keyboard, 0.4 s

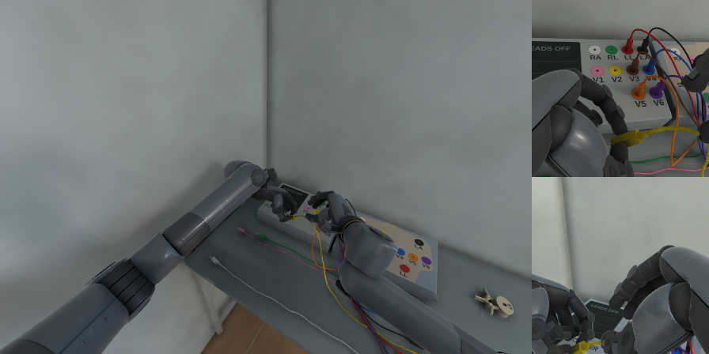R 130 449 437, -50 70 51, 39 -34 85, 23, tips 16 27 123, 25 67 124, 6 67 124, -13 40 67. L 76 518 465, 47 71 -53, -43 -34 -84, 0, tips 17 -34 107, 25 -57 109, 6 -45 64, -14 -43 57. Base. Camera 668, 0 61 80, 100 0 0

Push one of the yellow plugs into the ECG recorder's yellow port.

R> a11 f3 s7 i1 j1
